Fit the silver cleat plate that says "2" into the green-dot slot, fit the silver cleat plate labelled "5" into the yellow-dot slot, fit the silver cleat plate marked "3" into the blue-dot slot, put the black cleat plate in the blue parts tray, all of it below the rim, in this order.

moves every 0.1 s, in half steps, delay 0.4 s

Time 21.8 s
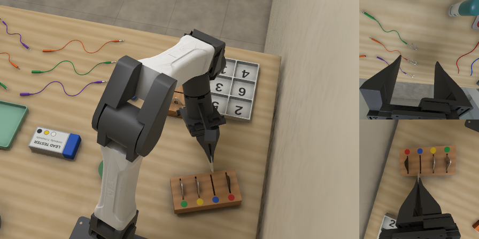C560 R520705336518587455404506474001 L353698427500600499405500533075

R499510496
R499510496
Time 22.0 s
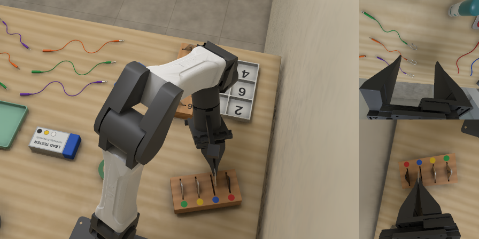C560 R522706330514587453402507482001 L353698427500600499405500533075

hold
hold
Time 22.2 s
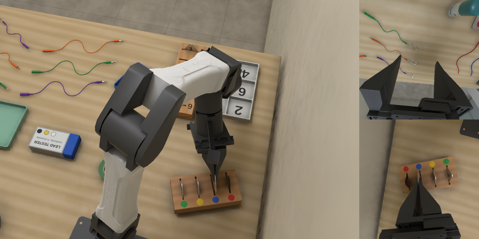C560 R522707328513587452401506485001 L353698427500600499405500533075

hold
R497508500497500500500
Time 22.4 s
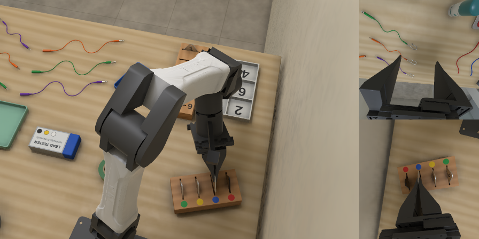C560 R522708328512587452401506486001 L353698427500600499405500533075

R496514501497498500500
R496518498
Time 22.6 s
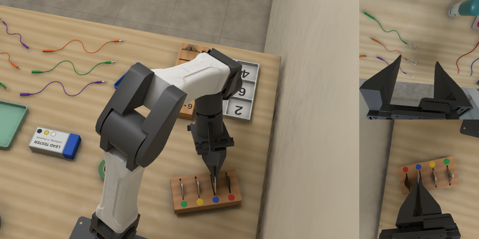C560 R522708328512587452401506486001 L353698427500600499405500533075

R497518500
R499518498
R499520498
